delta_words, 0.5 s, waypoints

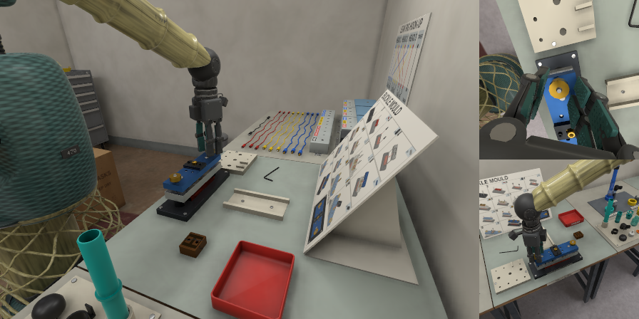R -97 262 673, -1 100 1, 61 1 -79, 40. Camera 372, -1 41 91, 100 2 0

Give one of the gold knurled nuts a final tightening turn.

R left 19 up 42 near 49 ccw 21 tipright 1
